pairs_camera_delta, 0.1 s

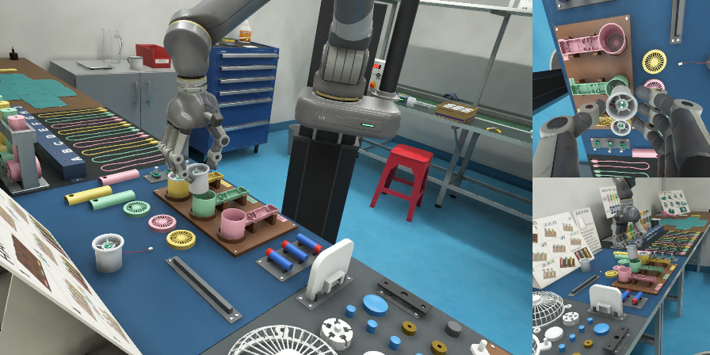R -159 -29 877, -3 88 48, -81 26 -53, 52, tips 0 -38 176, 30 32 178, 0 37 179, -30 31 177. Base. Camera 502, 12 -90 -42

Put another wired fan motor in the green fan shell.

position x=+2 y=-1 z=+2 grip=-15 thumb thumb_x=+0 thumb_y=+5 thumb_z=-1 index index_x=+0 index_y=+0 index_z=+0 middle middle_x=+0 middle_y=-7 middle_z=-1 ring ring_x=+0 ring_y=+0 ring_z=+0 | base forward=+0 left=+0 turn_left=+0.0
